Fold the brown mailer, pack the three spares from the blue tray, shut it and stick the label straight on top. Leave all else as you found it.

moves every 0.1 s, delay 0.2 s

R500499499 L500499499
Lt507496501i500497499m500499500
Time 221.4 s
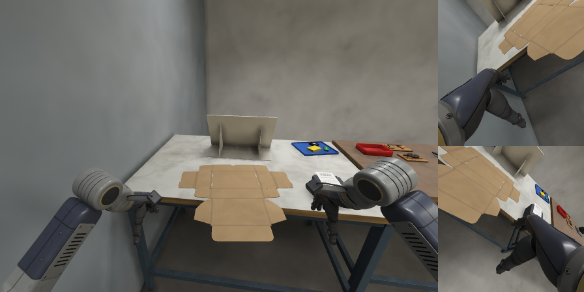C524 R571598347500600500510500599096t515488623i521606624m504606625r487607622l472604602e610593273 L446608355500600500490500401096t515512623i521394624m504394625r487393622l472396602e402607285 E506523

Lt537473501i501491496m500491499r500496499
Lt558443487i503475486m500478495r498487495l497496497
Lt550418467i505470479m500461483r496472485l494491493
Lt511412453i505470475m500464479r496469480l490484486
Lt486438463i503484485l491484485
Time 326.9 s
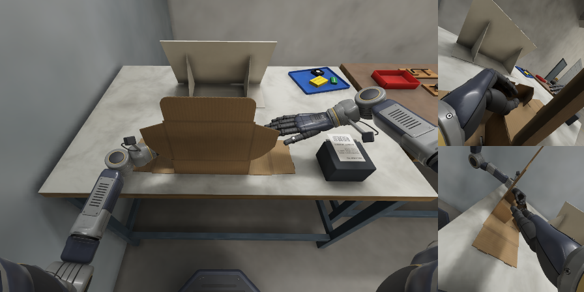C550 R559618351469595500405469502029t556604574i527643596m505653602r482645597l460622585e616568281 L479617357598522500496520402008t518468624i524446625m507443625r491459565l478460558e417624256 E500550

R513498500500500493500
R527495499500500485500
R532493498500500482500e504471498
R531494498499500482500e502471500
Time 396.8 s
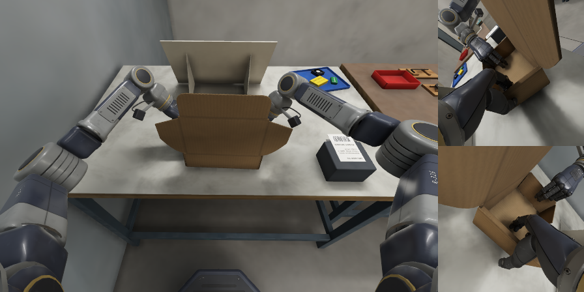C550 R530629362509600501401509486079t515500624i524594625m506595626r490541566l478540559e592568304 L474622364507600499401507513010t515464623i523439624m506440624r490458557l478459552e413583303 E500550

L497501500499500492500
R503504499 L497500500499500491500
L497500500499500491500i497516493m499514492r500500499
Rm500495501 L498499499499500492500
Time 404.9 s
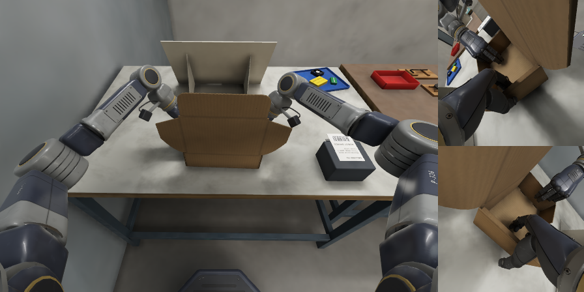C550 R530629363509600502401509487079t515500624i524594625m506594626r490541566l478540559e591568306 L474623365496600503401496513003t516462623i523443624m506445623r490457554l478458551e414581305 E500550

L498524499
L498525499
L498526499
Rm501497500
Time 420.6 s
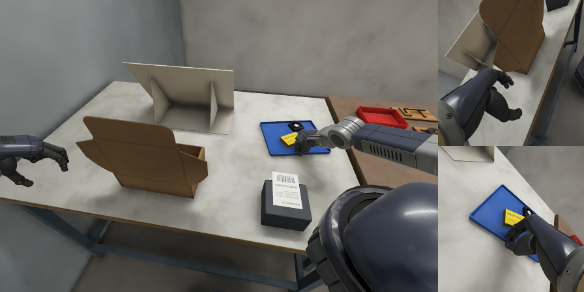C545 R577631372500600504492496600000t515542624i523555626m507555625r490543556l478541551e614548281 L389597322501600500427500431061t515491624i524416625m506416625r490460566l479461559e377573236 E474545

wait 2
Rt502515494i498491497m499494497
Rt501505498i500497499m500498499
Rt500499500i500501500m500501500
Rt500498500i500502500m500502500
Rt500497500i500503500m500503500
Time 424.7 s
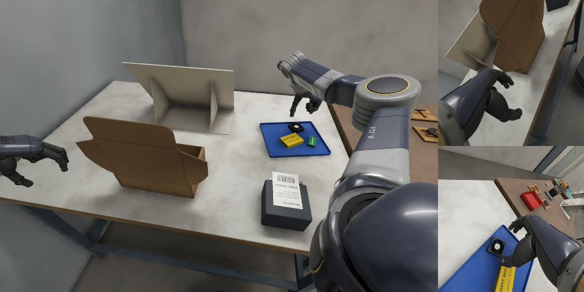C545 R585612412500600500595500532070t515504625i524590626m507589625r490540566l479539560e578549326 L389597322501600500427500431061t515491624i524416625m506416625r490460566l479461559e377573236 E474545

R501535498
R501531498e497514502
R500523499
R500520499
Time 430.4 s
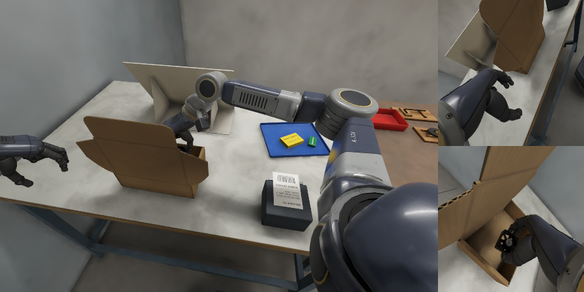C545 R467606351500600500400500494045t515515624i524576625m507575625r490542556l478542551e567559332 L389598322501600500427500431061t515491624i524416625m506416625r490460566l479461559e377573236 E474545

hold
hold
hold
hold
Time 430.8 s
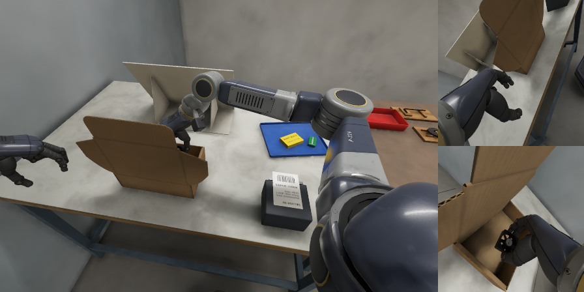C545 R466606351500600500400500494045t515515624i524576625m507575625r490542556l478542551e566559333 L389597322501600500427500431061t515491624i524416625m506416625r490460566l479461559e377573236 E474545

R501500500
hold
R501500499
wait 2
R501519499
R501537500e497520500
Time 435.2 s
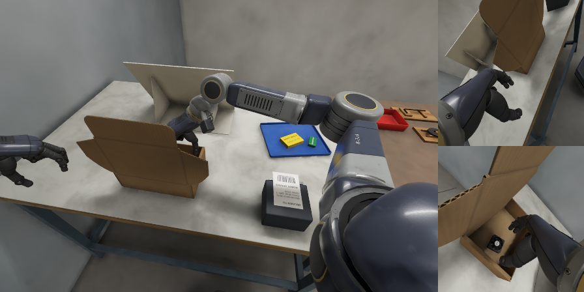C545 R473607350500600500400500495070t515505624i524590625m506590625r490540566l478539560e571560331 L389598322501600500427500431061t515491624i524416625m506416625r490460566l479461559e377573236 E474545

R560495495500506500500e546502466
R558497504499510500500e540504465
R556501518499516500500e531502468
R554504527500521499500e526500470
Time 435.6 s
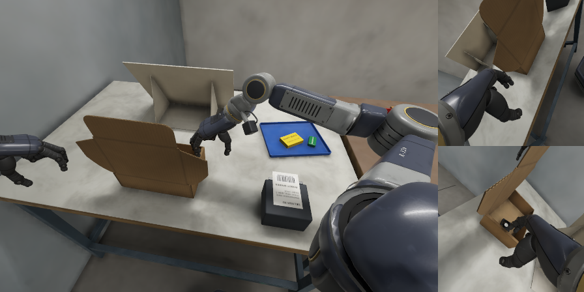C545 R498605349499600500400499503071t515504624i524590625m506591625r490540566l478539560e591560318 L389597322501600500427500431061t515491624i524416625m506416625r490460566l479461559e377573236 E474545

R553505530500523499500e520501473
R552505530500523499500e517501475
R552505530500522500500e514499478
R552506530500522500500e510500483
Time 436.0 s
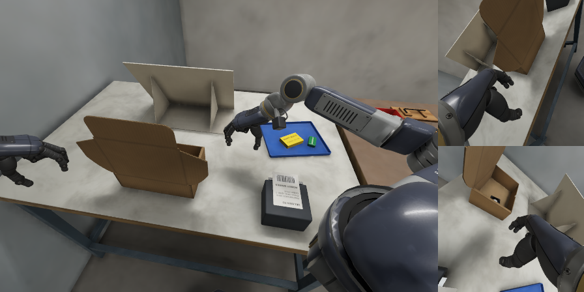C545 R522607361499600500406499534071t515504624i524590625m506591625r490540566l478539560e604563304 L389598322501600500427500431061t515491624i524416625m506416625r490460566l479461559e377574236 E474545

R552504530500523499500e507500487
R552504530500523499500e505499490
R552505530500523500500e503498494
R552505529501522500500e502498496
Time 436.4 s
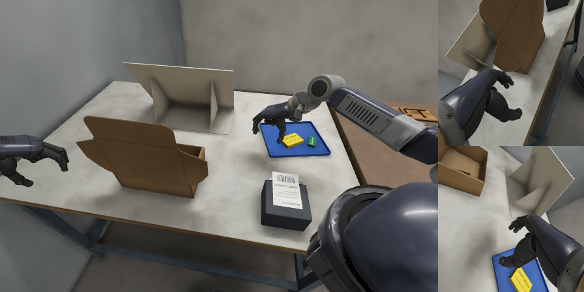C545 R548610376500600499426500568071t515504624i524590625m506591625r490540566l478539560e610562294 L389598322501600500427500431061t515491624i524416625m506416625r490460566l479461559e377574236 E474545

R552504529501522499500e500496501
R544503524500519499500e499496503 Le501502502
R528502516500513500500
R513500508501507499500
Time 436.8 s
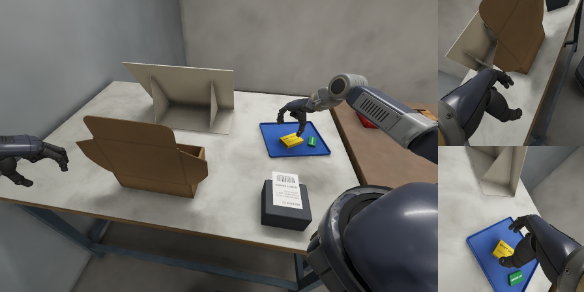C545 R568611388500600499450500586071t515504624i524590625m506591625r490540566l478539560e610560293 L389597322500600500427500431061t515491624i524416625m506416625r490460566l479461559e377573236 E474545

R504500502
hold
hold
hold
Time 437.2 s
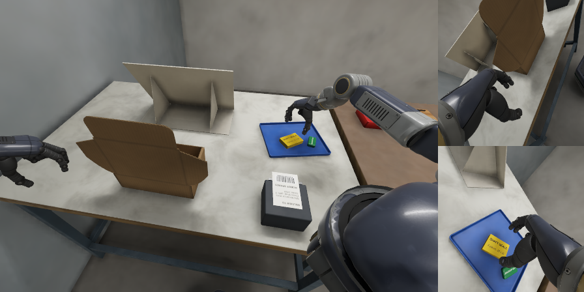C545 R574612391500600500458500591071t515504624i524590625m506591625r490540566l478539560e610560294 L389598322501600500427500431061t515491624i524416625m506416625r490460566l479461559e377574236 E474545

hold
R499498499
hold
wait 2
R499518498
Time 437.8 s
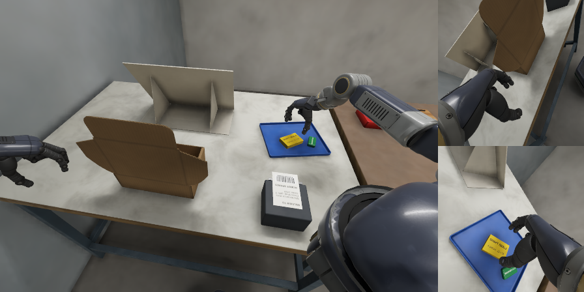C545 R573612391500600500457500591071t515504624i524590625m506591625r490540566l478539560e610560294 L389598322500600500427500431061t515491624i524416625m506416625r490460566l479461559e377574236 E474545

R498536498500501500500e498519502
R498536498e498518501
R499526499e498513501
R500522499e498511501
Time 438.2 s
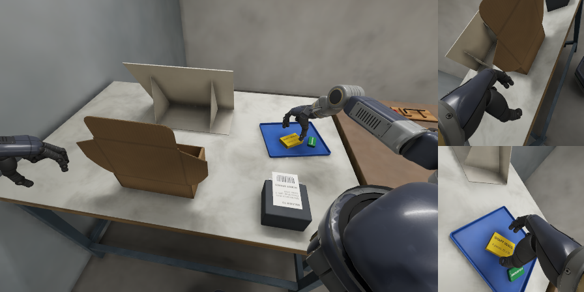C545 R573622391500600500458500591071t515504624i524590625m506591625r490540566l478539560e609565294 L389598322500600500427500431061t515491624i524416625m506416625r490460566l479461559e377574236 E474545

R500518499e498509501
R500511498
hold
hold
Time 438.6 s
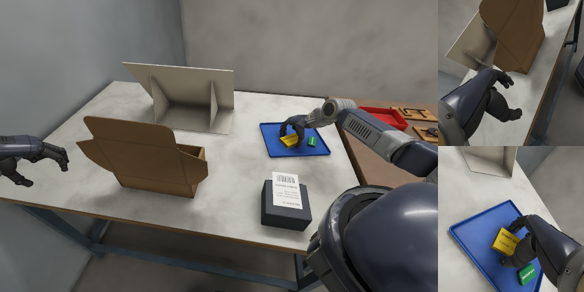C545 R573631391500600500458500591071t515504624i524590625m506590625r490540566l478539560e609570295 L389597322500600500427500431061t515491624i524416625m506416625r490460566l479461559e377574236 E474545

Rt500509500i500491500m500491500
Rt500513500i500488500m500488500
Rt500512500i500488500m500488500
R500500499t500510500i500489500m500488500
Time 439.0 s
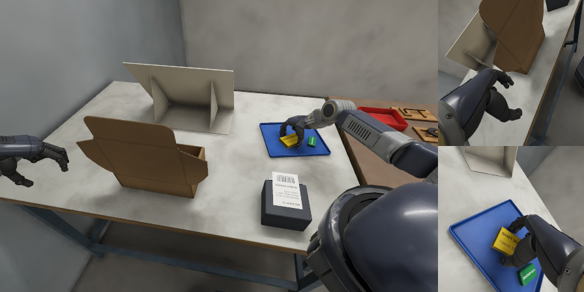C545 R573631391500600500458500591063t515508624i524586625m506587625r490540566l478539560e609570294 L389598322501600500427500431061t515491624i524416625m506416625r490460566l479461559e377574236 E474545

Rt500502500i500498500m500499500l500500499
Rt501508499i499497499m500499499r500500497l501500498
Rt501514498i499496499m500498499l501500497
Rr500500497
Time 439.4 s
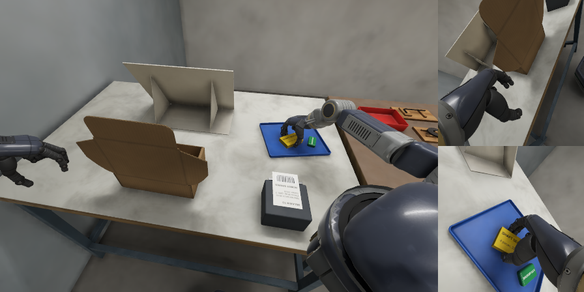C545 R573631391500600500458500591049t515514625i524578626m506579625r490540566l478539559e609570295 L389598322501600500427500431061t515491624i524416625m506416625r490460566l479461559e377574236 E474545

R500497500t501515498i499491499m500493499r500500497l501500497
R500493500m500492499r500500497
R500483500i499490499r500500497l501501498
R500470499r500500497l500500498
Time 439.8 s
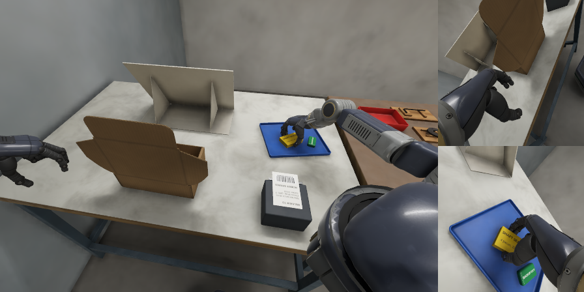C545 R573630391500600500458500591047t515516624i524578625m506579625r490540561l479539556e609569295 L389598322501600500427500431061t515491624i524416625m506416625r490460566l479461559e377574236 E474545

R499457498e502477501
R496447497500498500500i500492499m500494499r500501497l500500498e502471500
R484453490500493501500e501479500
R465473478500485501500e501492499
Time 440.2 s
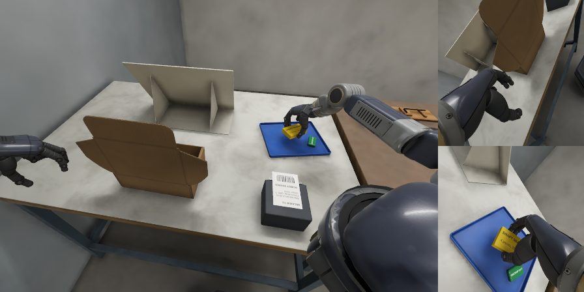C545 R572613391500600500457500590047t515516624i524578625m506578625r491540558l479539553e610560294 L389597322500600500427500431061t515491624i524416625m506416625r490460566l479461559e377574236 E474545

R452490470500479500500i499492499r499501499l500501499e500500501
R448497468500477500500e498503505
R447498468500476500500e497502508
R447498468500476500500r500501499l500501499e494503512
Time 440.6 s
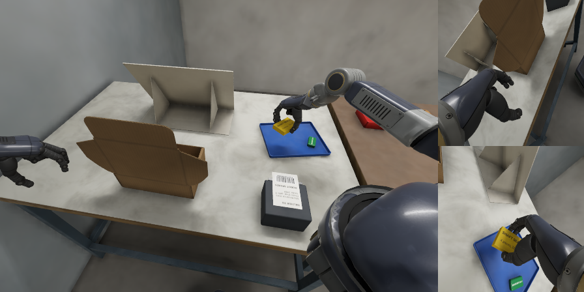C545 R554606380500600500434500575047t515516624i524578625m506578625r490541557l479540552e610559294 L389598322500600500427500431061t515491624i524416625m506416625r490460566l479461559e377574236 E474545

R447498468500477500500e493505514
R447497468500477501500e490505518
R447497468499477501500e488503521
R447498468499477500500e484501526
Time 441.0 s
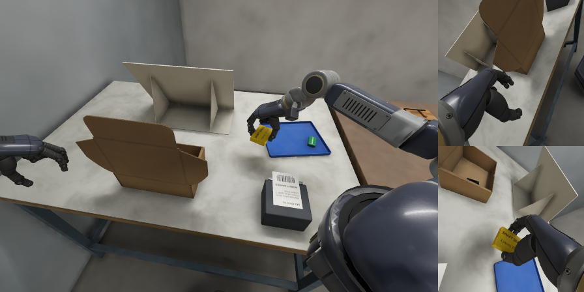C545 R533605368500600501414500551047t515516624i524578625m506578625r490542556l478541551e608559297 L389597322501600500427500431061t515491624i524416625m506416625r490460566l479461559e377574236 E474545

R447498468500477500500e479503529 Le500500500
R447498468500477501500e476502530
R446498475500480501500
R444500487500487500500
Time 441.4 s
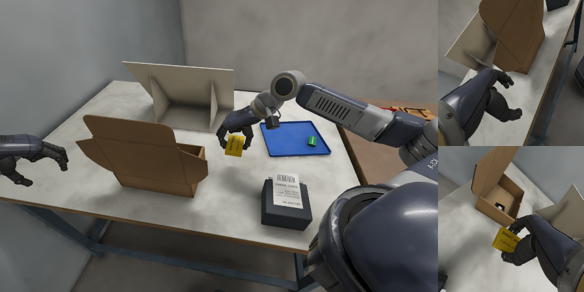C545 R510604354500600500401500517047t515516624i524578625m506578625r490542556l478541551e601560308 L389597322500600500427500431061t515491624i524416625m506416625r490460566l479461559e377574236 E474545

R441501498500493500500e455496537
R440502505500496500500e450495534
R440502508500497501500e447498530
R440502508500498501500e445500525
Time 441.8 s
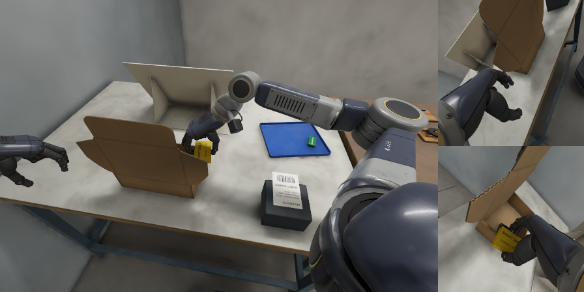C545 R484605349501600500400501499047t515516624i524578625m506578625r490542556l478541551e585559323 L389598322500600500427500431061t515491624i524416625m506416625r490460566l479461559e377574236 E474545

R441501508501499501500e443500520
R441501509501498501500e442501514
R450502508e448501509
R468501505
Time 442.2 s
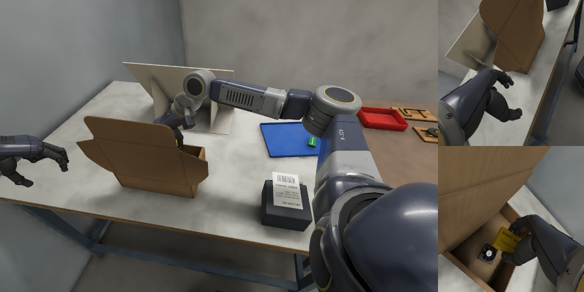C545 R457606353500600500400500495047t515516624i524578625m506578625r490542556l478541551e561558334 L389598322501600500427500431061t515491624i524416625m506416625r490460566l479461559e377574236 E474545

R485500503501500500500t502515497r500501500l500501500
R496499501
hold
hold
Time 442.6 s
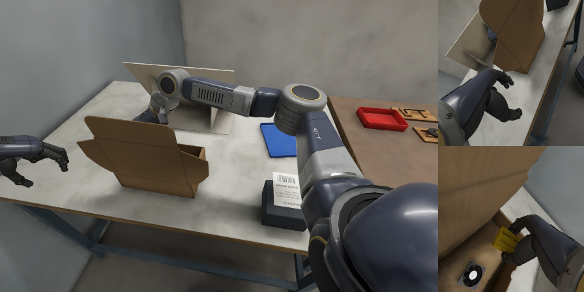C545 R444607355501600500400501493047t515516624i524578625m506578625r490543556l478542551e544558337 L389598322501600500427500431061t515491624i524416625m506416625r490460566l479461559e377574236 E474545

hold
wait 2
R502500500
R503500500
hold
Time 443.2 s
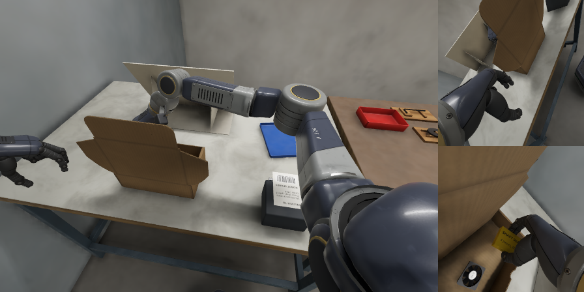C545 R445607355500600500400500493047t515516624i524578625m506578625r490543556l478542551e544558337 L389598322501600500427500431061t515491624i524416625m506416625r490460566l479461559e377574236 E474545

hold
hold
R501518500
R501536500
R501536500e498519499
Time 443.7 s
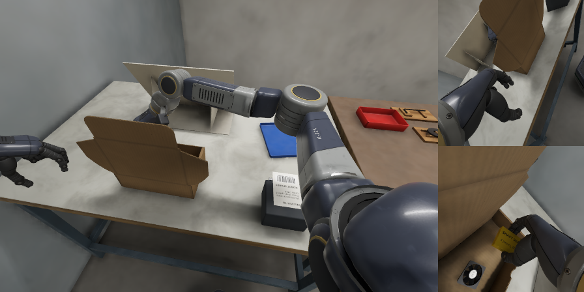C545 R445607355500600500400500493047t515516624i524578625m506578625r490543556l478542551e545559337 L389598322501600500427500431061t515491624i524416625m506416625r490460566l479461559e377574236 E474545

R501527499e498513499
R501522499e497512499
R501520499e499512498
R501520499e499512498
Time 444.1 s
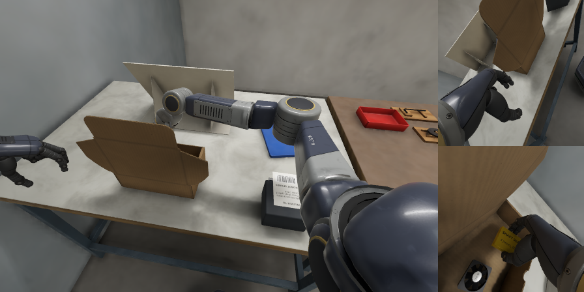C545 R445621355500600500400500494047t515516624i524578625m506578625r490543556l478542551e545566336 L389598322501600500427500431061t515491624i524416625m506416625r490460566l479461559e377574236 E474545

R501519499e498512498
R500511499e497507499
hold
hold
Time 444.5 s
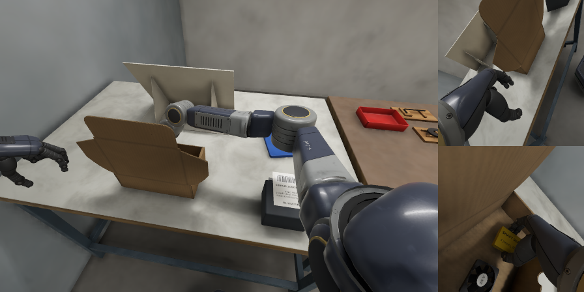C545 R445631355500600500400500493047t515516624i524578625m506578625r490543556l478542551e544572335 L389598322501600500427500431061t515491624i524416625m506416625r490460566l479461559e377574236 E474545

Rt501511499i500494500m500495499
Rt500504500i500498500m500498500
Rt500499500i500501500m500501500
Rt500498500i500502500m500502500
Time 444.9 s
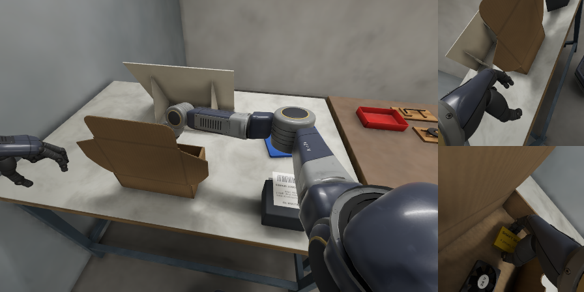C545 R445631355500600500400500493047t515516624i524578625m506578625r490543556l478542551e544572336 L389597322501600500427500431061t515491624i524416625m506416625r490460566l479461559e377574236 E474545

Rt500497500i500503500m500504500
Rt500496500i500504500m500504500
Rt500495500i500505500m500504500r500499502l501498502
Rm500503500r500498506l500499503
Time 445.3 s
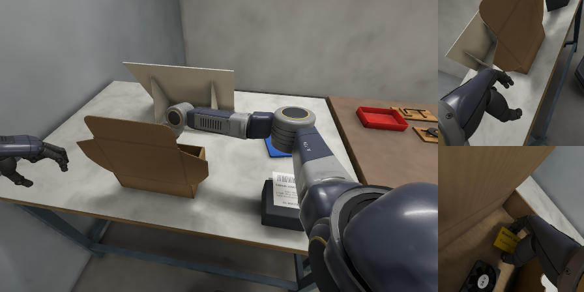C545 R445631355500600500400500493052t515513624i524580626m506580625r490543556l478542551e544572335 L389597322501600500427500431061t515491624i524416625m506416625r490460566l479461559e377574236 E474545

Rt500498500r500499504l500499504
Rr500499503l500499503
R501498499r500500502l501497504
R501489499l501498503
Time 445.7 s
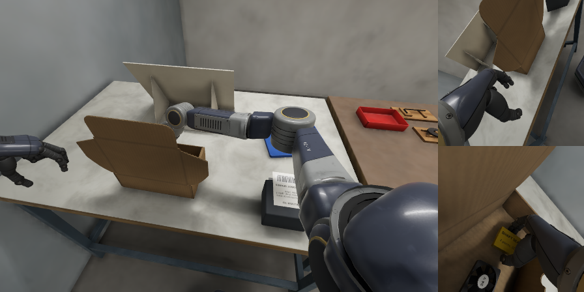C545 R445631355500600500400500493061t515509624i524585626m506585625r490541561l478541554e544572336 L389597322501600500427500431061t515491624i524416625m506416625r490460566l479461559e377574236 E474545

R501478500r500500502l501500504
R501469500r500500502l500500502
R501463499r500500502l500500501e500481502
R501459499r500500502e499476502
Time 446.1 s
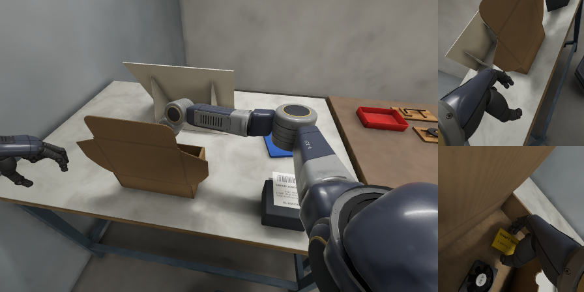C545 R445625355500600500400500494061t515509624i524585626m506585625r490541563l479539559e545568336 L389597322501600500427500431061t515491624i524416625m506416625r490460566l479461559e377574236 E474545

R501460499
R501475499r500499501
hold
hold
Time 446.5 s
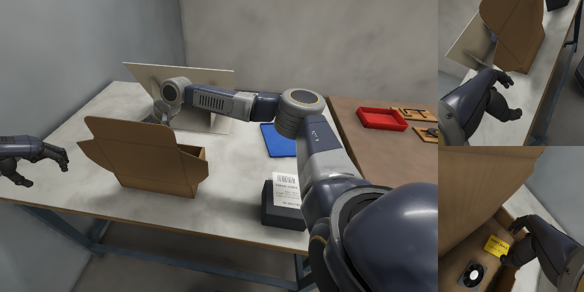C545 R445610355500600500400500494061t515509624i524585626m506585625r490541565l479538559e545560337 L389598322501600500427500431061t515491624i524416625m506416625r490460566l479461559e377574236 E474545

hold
R501499499
hold
hold
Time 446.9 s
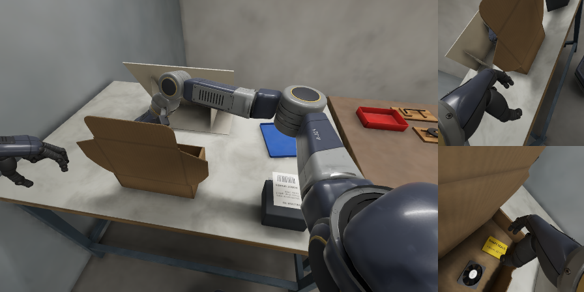C545 R445608355500600500400500493061t515509624i524585626m506585625r490540566l479538559e545559337 L389598322501600500427500431061t515491624i524416625m506416625r490460566l479461559e377574236 E474545

R501499499
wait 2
R517498497500501500500t500505500i499495500m500495500
R536497494
R553496492500502501500t500505500e552498492
R562496490500502501500t500504500l500501500e558498486
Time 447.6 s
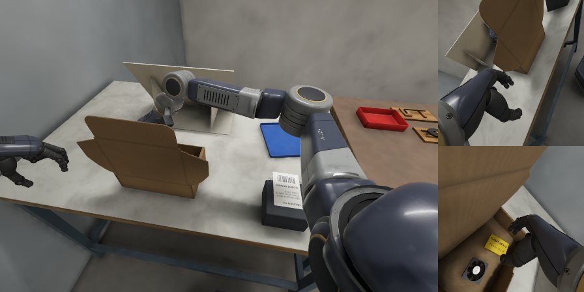C545 R450607354500600500400500494057t515511624i524583626m506583625r490540566l479538559e548559336 L389598322501600500427500431061t515491624i524416625m506416625r490460566l479461559e378574236 E474545

R566495490500502500500t500508499i500497499m500496499r500501498l500501499e558502480
R566495490499502499500t500501500i500499500m500498500r499500500l500501500e558502474
R565496490499503499500t500498500m500501500r500500501e554503469
R565497492499503500500m500502500e549506465
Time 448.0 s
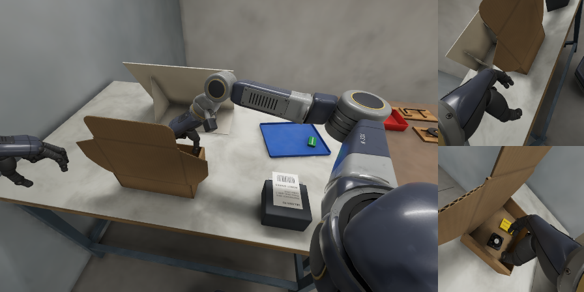C545 R476605351499600501400499498046t515518624i523579625m506578625r490540565l478539559e573559330 L389597322501600500427500431061t515491624i524416625m506416625r490460566l479461559e377574236 E474545

R564499502499504500500m500501500r500500501e542507464
R564501513499506499500e535508465
R562503521500508499500l501499501e526508469
R560505525500508499500e520509473
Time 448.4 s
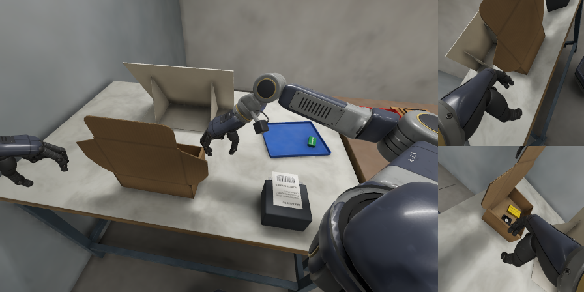C545 R508605351499600500400499505050t515514624i523579626m506579625r490540566l478540559e599562311 L389597322501600500427500431061t515491624i524416625m506416625r490460566l479461559e377574236 E474545

R560504526500508500500e514505479
R561505525499509500500e512504481
R561504526500509499500e508504486
R560504526500509499500e505502491
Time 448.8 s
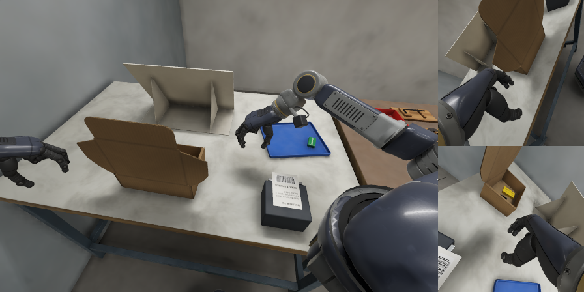C545 R532607361499600500401499517050t515514624i523579626m506579625r490540566l479539560e605565302 L389598322501600500427500431061t515491624i524416625m506416625r490460566l479461559e377574236 E474545

R559504525500509499500e503501494
R560504525500508499500
R560504525500508500500e498498504
R559505525500509500500e495497511
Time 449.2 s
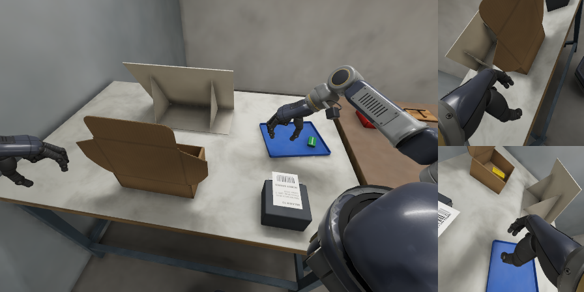C545 R558609373500600500405500530050t515514624i523579626m506579625r490540566l479539560e608566296 L389598322501600500427500431061t515491624i524416625m506416625r490460566l479461559e377574236 E474545

R559504526501509499500e492496515
R556504524501508499500e488495521
R542502517500506499500
R524500510500504499500
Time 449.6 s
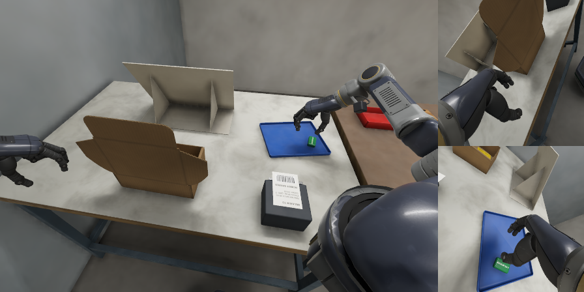C545 R585611385499600500409499542050t515514624i523579626m506579625r490540566l479539560e606565300 L389597322500600500427500431061t515491624i524416625m506416625r490460566l479461559e377573236 E474545

R510499504
hold
R499499499
hold
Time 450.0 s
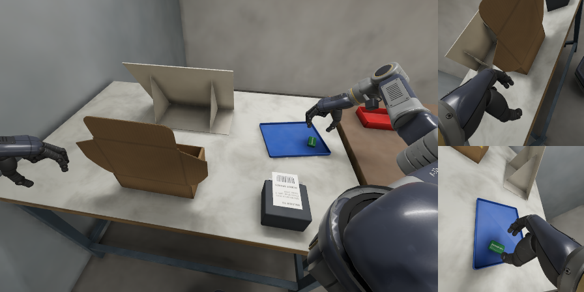C545 R595612389499600500412499547050t515514624i523579626m506579625r490540566l479539560e602564306 L389598322500600500427500431061t515491624i524416625m506416625r490460566l479461559e377574236 E474545

hold
hold
R499499499
R498499499
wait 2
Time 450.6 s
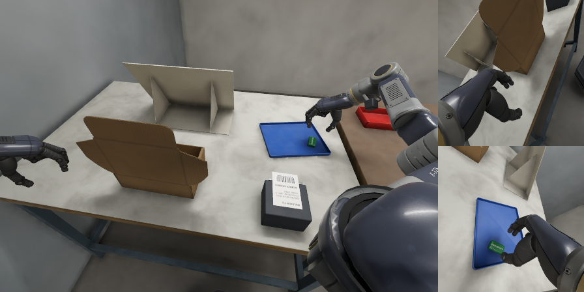C545 R594612389500600500412500547050t515514624i523579626m506579625r490540566l479539560e602564306 L389598322500600500427500431061t515491624i524416625m506416625r490460566l479461559e377574236 E474545

hold
R499518498500497500500
R498536497500495500500
R498536498500496500500
R499526499
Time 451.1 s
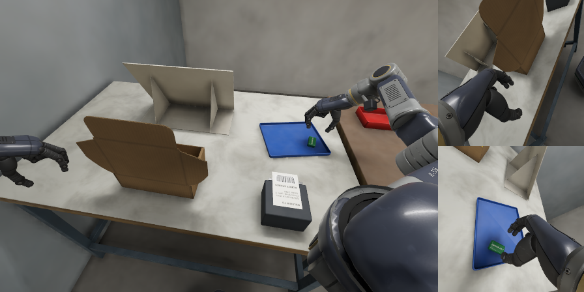C545 R594615389500600500411500545050t515514624i523579626m506579625r490540566l479539560e602566307 L389598322500600500427500431061t515491624i524416625m506416625r490460566l479461559e377574236 E474545

R499520498
R500518498e497506502
R500510499
hold
